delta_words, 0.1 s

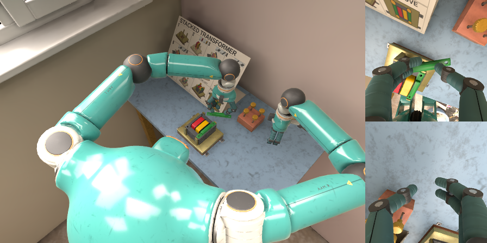R 320 841 459, -1 100 -1, -30 -2 -95, 31, tips 0 -24 145, 12 23 147, -12 24 146. L 114 789 555, -3 100 2, 90 4 -43, 29, tips 0 23 144, 12 -15 143, -12 -31 147. Base. Camera 916, -5 84 54, 100 6 0

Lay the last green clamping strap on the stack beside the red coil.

R open 1t500500500i500500500m500499500 L left 18 up 10 away 4 ccw 9 close 16t500486495i500502499m500519495 B500500500
